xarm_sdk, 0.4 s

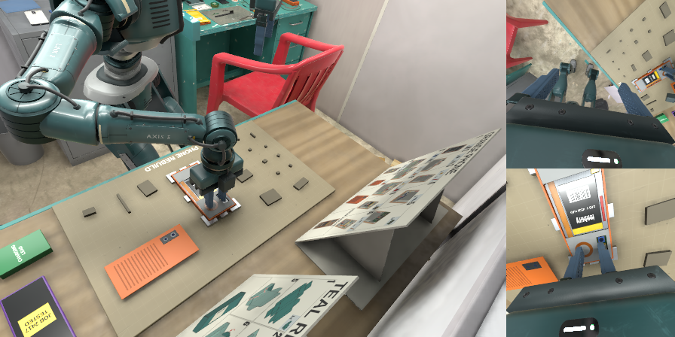R 415 -411 35, 0 0 -100, 57 82 0, 26. L 414 -48 273, 0 0 -100, 0 -100 0, 110. Base. Camera 543 -834 614, -9 69 -72, 96 25 12
right.set_servo_cartesian([414.9, -410.7, 35.5, -179.9, 0.0, 145.0])
right.set_gripper_position(204)
left.set_servo_cartesian([414.1, -47.6, 273.1, 180.0, 0.0, 0.1])
left.set_gripper_position(850)
base.move(0.0, 0.0, 0.0)

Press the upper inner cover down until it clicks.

right.set_servo_cartesian([415.1, -410.7, 27.2, -179.9, 0.0, 145.1])
